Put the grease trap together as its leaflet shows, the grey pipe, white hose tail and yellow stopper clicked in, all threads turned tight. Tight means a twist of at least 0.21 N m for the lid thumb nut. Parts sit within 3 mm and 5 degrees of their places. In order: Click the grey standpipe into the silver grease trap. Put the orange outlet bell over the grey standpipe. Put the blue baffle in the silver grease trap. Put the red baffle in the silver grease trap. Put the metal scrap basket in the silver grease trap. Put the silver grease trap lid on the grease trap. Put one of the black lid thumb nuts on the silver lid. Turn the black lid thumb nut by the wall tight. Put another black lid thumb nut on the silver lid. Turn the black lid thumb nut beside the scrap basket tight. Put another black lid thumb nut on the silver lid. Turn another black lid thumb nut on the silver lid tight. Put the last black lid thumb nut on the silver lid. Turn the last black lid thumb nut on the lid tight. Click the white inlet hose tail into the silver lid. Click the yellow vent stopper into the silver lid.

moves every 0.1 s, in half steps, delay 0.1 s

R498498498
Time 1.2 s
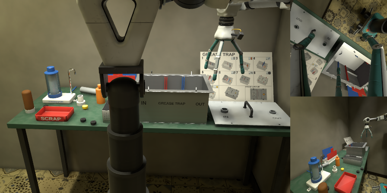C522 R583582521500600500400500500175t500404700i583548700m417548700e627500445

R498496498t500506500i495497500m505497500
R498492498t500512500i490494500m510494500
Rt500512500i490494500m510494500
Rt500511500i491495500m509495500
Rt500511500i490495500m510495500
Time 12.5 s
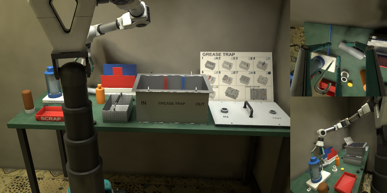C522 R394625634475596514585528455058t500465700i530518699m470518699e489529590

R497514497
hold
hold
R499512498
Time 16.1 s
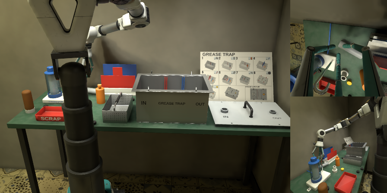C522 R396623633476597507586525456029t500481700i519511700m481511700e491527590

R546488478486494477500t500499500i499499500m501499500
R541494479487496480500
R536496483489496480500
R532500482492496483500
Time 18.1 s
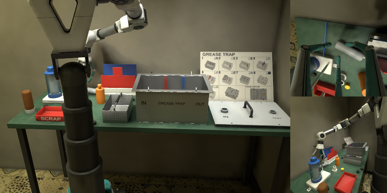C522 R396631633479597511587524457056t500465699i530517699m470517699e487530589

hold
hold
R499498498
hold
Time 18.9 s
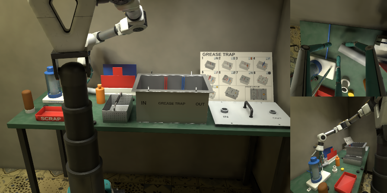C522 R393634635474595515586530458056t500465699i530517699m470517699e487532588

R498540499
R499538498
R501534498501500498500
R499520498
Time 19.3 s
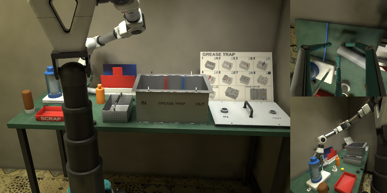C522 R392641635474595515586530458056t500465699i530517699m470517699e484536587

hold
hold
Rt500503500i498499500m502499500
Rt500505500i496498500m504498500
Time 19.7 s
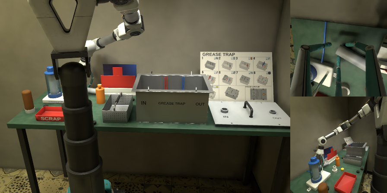C522 R392644635475596515586529458056t500465699i530517699m470517699e483537587

R499498498i496498500m504498500
Rt500505500i496498500m504498500
Rt500502499i497498499m503498499
Rt500503499i495497499m505497499
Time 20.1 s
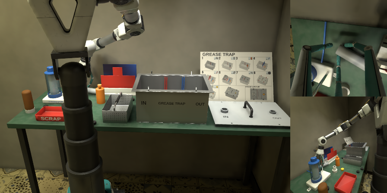C522 R392644635475596515586529458046t500471699i526515699m474515699e483537587

Rt500503499m505497499
hold
Rt500501500
hold
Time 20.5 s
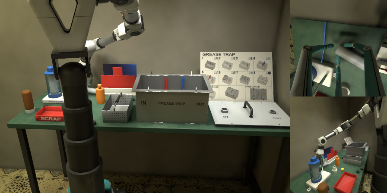C522 R392644635475596515586529458041t500475698i525513699m475513699e483537587

hold
hold
hold
hold
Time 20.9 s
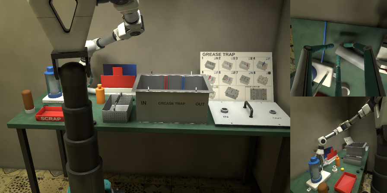C522 R392644635475596515586529458041t500475698i525513699m475513699e483537587

hold
hold
hold
hold
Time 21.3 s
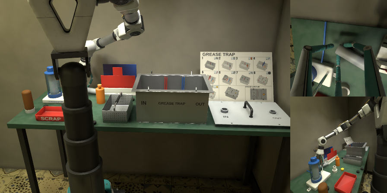C522 R392644635475596515586529458041t500475698i525513699m475513699e483537587

hold
hold
hold
hold
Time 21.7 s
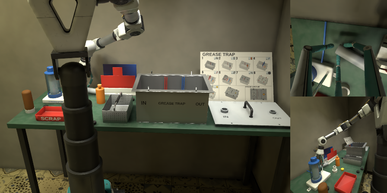C522 R392644635475596515586529458041t500475698i525513699m475513699e483537587

hold
hold
hold
hold
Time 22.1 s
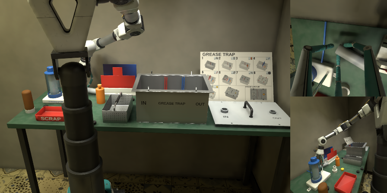C522 R392644635475596515586529458041t500475698i525513699m475513699e483537587

hold
hold
hold
hold
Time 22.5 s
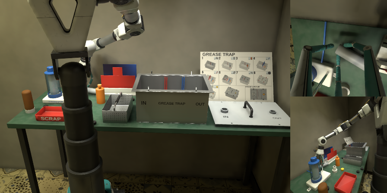C522 R392644635475596515586529458041t500475698i525513699m475513699e483537587

hold
hold
hold
hold
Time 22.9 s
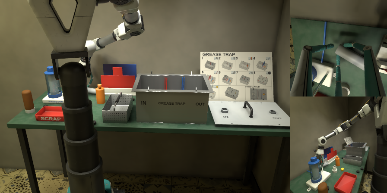C522 R392644635475596515586529458041t500475698i525513699m475513699e483537587

hold
hold
hold
hold
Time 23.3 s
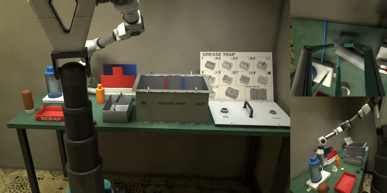C522 R392644635475596515586529458041t500475698i525513699m475513699e483537587

hold
hold
hold
hold
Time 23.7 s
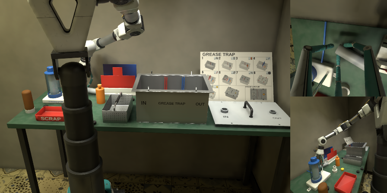C522 R392644635475596515586529458041t500475698i525513699m475513699e483537587

hold
hold
hold
hold
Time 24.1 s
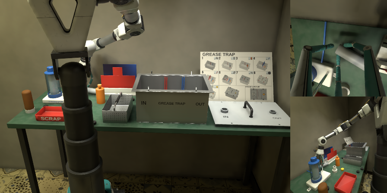C522 R392644635475596515586529458041t500475698i525513699m475513699e483537587

hold
hold
hold
hold
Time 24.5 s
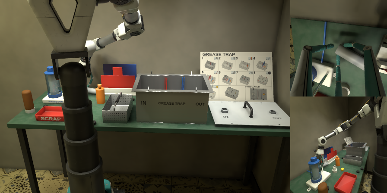C522 R392644635475596515586529458041t500475698i525513699m475513699e483537587

hold
hold
hold
hold
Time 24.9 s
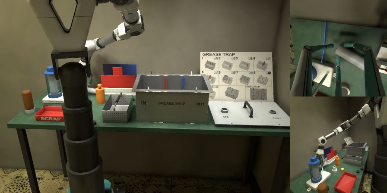C522 R392644635475596515586529458041t500475698i525513699m475513699e483537587

hold
hold
hold
hold
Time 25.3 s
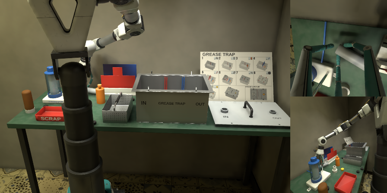C522 R392644635475596515586529458041t500475698i525513699m475513699e483537587

hold
hold
hold
hold
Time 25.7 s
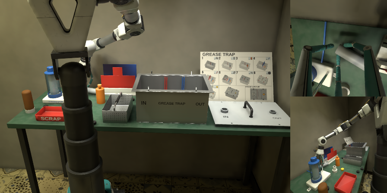C522 R392644635475596515586529458041t500475698i525513699m475513699e483537587

hold
hold
hold
hold
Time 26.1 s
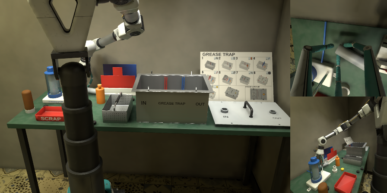C522 R392644635475596515586529458041t500475698i525513699m475513699e483537587

hold
hold
hold
hold
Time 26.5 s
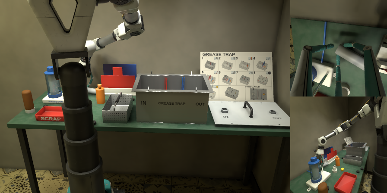C522 R392644635475596515586529458041t500475698i525513699m475513699e483537587

hold
hold
hold
hold
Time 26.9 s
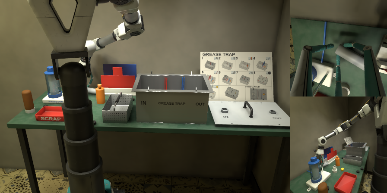C522 R392644635475596515586529458041t500475698i525513699m475513699e483537587

hold
hold
hold
hold
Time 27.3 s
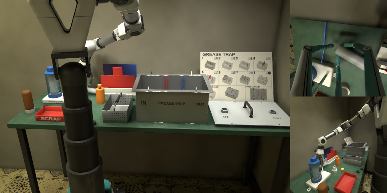C522 R392644635475596515586529458041t500475698i525513699m475513699e483537587

hold
hold
hold
hold
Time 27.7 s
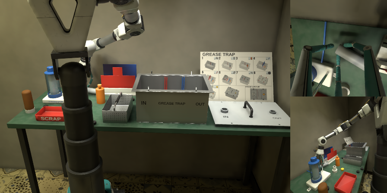C522 R392644635475596515586529458041t500475698i525513699m475513699e483537587

hold
hold
hold
hold
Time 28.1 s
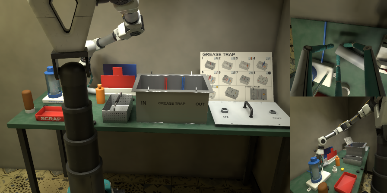C522 R392644635475596515586529458041t500475698i525513699m475513699e483537587

hold
hold
hold
hold
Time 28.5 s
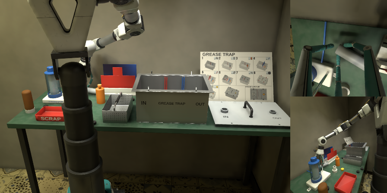C522 R392644635475596515586529458041t500475698i525513699m475513699e483537587

hold
hold
hold
hold
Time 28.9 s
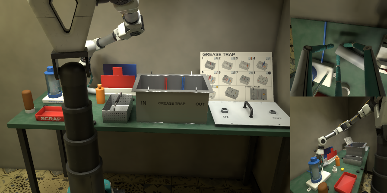C522 R392644635475596515586529458041t500475698i525513699m475513699e483537587

hold
hold
hold
hold
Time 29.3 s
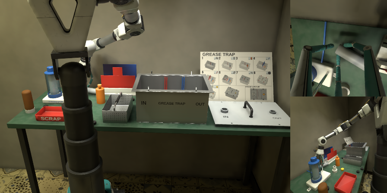C522 R392644635475596515586529458041t500475698i525513699m475513699e483537587

hold
hold
hold
R496488499
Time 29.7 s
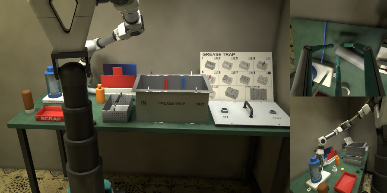C522 R392644635475596515586529458041t500475698i525513699m475513699e483537587

R494476498498500501500
R492466500
R494462500498500501500
R493454502498500501500
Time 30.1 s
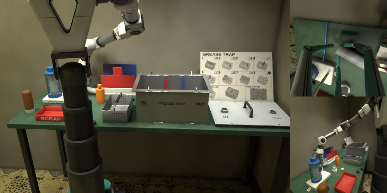C522 R392641635474596514586529457041t500475698i525513699m475513699e484536587

R496444501498500501500
R501438498495498503500
R508438494
R519442491494496498500
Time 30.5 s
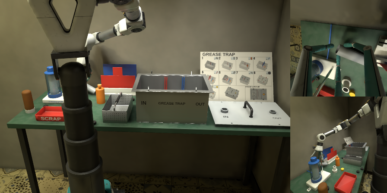C522 R391632635473595513585530457041t500475698i525513699m475513699e486532589

R527448487493496496500
R535456485489494488500
R540466482486494484500
R545476480486494477500
